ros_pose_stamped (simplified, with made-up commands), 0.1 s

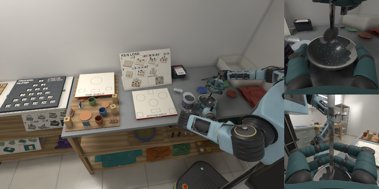R 386 -197 182, -22 98 1, 98 22 0, 4, tips 19 -10 108, 19 10 108, -19 10 108, -19 -11 108. L 375 -194 51, 61 -77 -21, -79 -62 0, 112, tips 19 66 131, 19 -66 131, -19 -66 131, -19 66 131. Base. Camera 102 667 918, 53 -45 -72, -63 -78 2
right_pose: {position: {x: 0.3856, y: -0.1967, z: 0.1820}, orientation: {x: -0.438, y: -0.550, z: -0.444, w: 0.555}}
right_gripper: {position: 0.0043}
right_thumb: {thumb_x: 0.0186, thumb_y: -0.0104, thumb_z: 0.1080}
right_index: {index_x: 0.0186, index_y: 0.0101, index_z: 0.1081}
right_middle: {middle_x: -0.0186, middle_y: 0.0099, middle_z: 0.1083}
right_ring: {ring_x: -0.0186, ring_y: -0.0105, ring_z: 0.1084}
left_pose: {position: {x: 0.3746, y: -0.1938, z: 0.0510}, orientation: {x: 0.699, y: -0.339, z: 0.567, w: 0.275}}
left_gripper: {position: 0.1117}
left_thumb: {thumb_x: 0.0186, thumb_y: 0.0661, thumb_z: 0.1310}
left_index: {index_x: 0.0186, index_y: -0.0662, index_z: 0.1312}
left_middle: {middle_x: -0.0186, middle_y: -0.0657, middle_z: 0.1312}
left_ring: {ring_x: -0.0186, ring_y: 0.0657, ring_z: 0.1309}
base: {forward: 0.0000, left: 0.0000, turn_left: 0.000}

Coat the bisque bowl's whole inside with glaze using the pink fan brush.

right_pose: {position: {x: 0.3856, y: -0.1970, z: 0.1815}, orientation: {x: -0.438, y: -0.550, z: -0.444, w: 0.555}}
right_gripper: {position: 0.0000}
right_thumb: {thumb_x: 0.0186, thumb_y: -0.0052, thumb_z: 0.1048}
right_index: {index_x: 0.0186, index_y: 0.0015, index_z: 0.1017}
right_middle: {middle_x: -0.0186, middle_y: 0.0022, middle_z: 0.1027}
right_ring: {ring_x: -0.0186, ring_y: -0.0014, ring_z: 0.1018}
left_pose: {position: {x: 0.3747, y: -0.1936, z: 0.0489}, orientation: {x: 0.700, y: -0.339, z: 0.565, w: 0.275}}
left_thumb: {thumb_x: 0.0174, thumb_y: 0.0660, thumb_z: 0.1312}
left_index: {index_x: 0.0186, index_y: -0.0646, index_z: 0.1316}
left_middle: {middle_x: -0.0186, middle_y: -0.0665, middle_z: 0.1308}
left_ring: {ring_x: -0.0186, ring_y: 0.0666, ring_z: 0.1310}
